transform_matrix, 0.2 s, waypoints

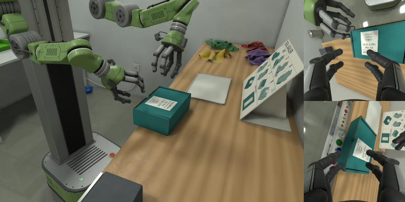R 496 -9 924, 36 62 -70, 63 39 67, 59, tips 18 -38 146, 18 38 147, -18 38 147, -18 -38 146. L 582 63 1012, 2 -50 -87, 2 87 -50, 58, tips 18 37 147, 18 -36 146, -18 -37 146, -18 36 147. Base. Camera 990 -545 1317, -52 68 -51, 79 61 2
right matrix: -0.689 0.627 0.365 0.496 0.683 0.392 0.617 -0.009 0.243 0.674 -0.698 0.924; gripper: 0.059; thumb: 0.018 -0.038 0.146; index: 0.018 0.038 0.147; middle: -0.018 0.038 0.147; ring: -0.018 -0.038 0.146
left matrix: -1.000 0.025 0.017 0.582 0.013 0.867 -0.497 0.063 -0.027 -0.497 -0.867 1.012; gripper: 0.058; thumb: 0.018 0.037 0.147; index: 0.018 -0.036 0.146; middle: -0.018 -0.037 0.146; ring: -0.018 0.036 0.147
base: 0.000 0.000 0.000

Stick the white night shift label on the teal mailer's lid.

right matrix: -0.689 0.626 0.366 0.493 0.682 0.389 0.619 0.026 0.245 0.676 -0.695 0.901; gripper: 0.060; index: 0.018 0.039 0.147; middle: -0.018 0.039 0.147
left matrix: -1.000 0.025 0.014 0.582 0.015 0.868 -0.497 0.070 -0.025 -0.496 -0.868 1.022; gripper: 0.060; thumb: 0.018 0.038 0.147; index: 0.018 -0.038 0.146; middle: -0.018 -0.038 0.146; ring: -0.018 0.037 0.147
